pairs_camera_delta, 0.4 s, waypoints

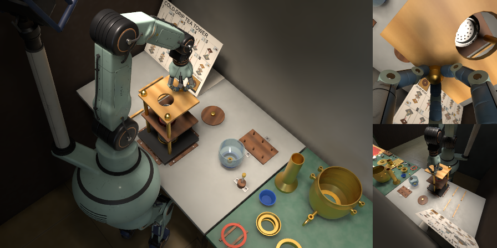R -21 -148 1579, 0 56 83, -86 -42 28, 19, tips 0 -18 146, 15 9 145, -14 10 146. Base. Camera 2256, 1 -56 -83

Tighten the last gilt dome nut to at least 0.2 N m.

position x=+0 y=-1 z=-1 rotation rx=-0.5 ry=+28.2 rz=+42.6 grip=-15 thumb thumb_x=+0 thumb_y=+24 thumb_z=-14 index index_x=-28 index_y=-17 index_z=-21 middle middle_x=+28 middle_y=-20 middle_z=-23
